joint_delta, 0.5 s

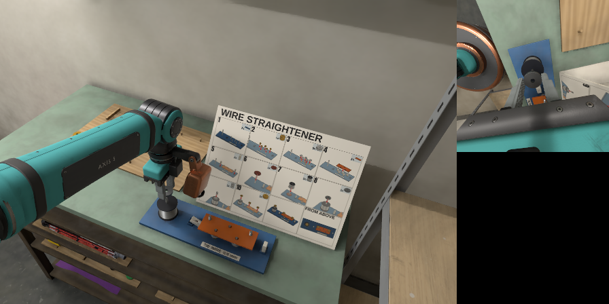R joints 26 -8 112 0 76 86, 517 -219 120, 0 0 -100, 93 -37 0, 35. Camera -41 -347 763, 74 -4 -67, 1 -100 7

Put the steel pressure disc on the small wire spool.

R501501506500494500491
